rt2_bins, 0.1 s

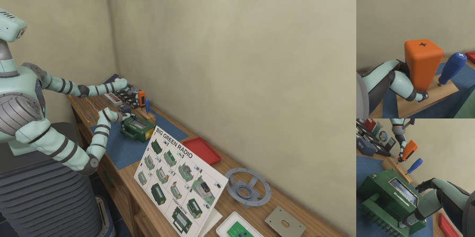R 468 28 117, 30 15 -94, 89 32 34, 81, tips 13 -8 104, 17 86 105, 4 88 105. L 641 241 125, -4 -72 -69, -97 -13 19, 45, tips 13 -11 105, 17 -67 105, 3 -69 105. Base. Camera 207 -927 738, 47 72 -51, 85 -53 4

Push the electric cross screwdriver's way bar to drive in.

0 135 123 129 128 133 128 0 128 128 128 128 128 128 128 128 128 127 133 130 128 128 128 37 128 135 127 128 123 128 128 123 128 128 128 128
